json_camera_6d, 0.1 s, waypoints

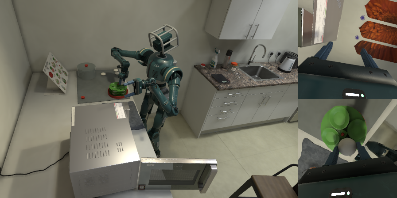R -265 -167 1886, -25 72 65, 47 -49 73, 55. L -159 -59 1322, -83 32 -45, 3 -79 -62, 88. Base. Camera 2056, 11 -80 -59
{"right": {"position": [-0.265, -0.167, 1.886], "rotation": [-0.845, -0.489, 0.215, 0.470, -0.491, 0.733], "gripper": 0.055}, "left": {"position": [-0.159, -0.059, 1.322], "rotation": [0.551, 0.527, -0.647, 0.026, -0.785, -0.619], "gripper": 0.088}, "base": [0.000, 0.000, 0.000]}

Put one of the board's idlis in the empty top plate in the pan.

{"right": {"position": [-0.258, -0.152, 1.883], "rotation": [-0.850, -0.483, 0.212, 0.463, -0.490, 0.738], "gripper": 0.050}, "left": {"position": [-0.158, -0.060, 1.322], "rotation": [0.549, 0.521, -0.654, 0.024, -0.792, -0.611], "gripper": 0.088}, "base": [0.000, 0.000, 0.000]}
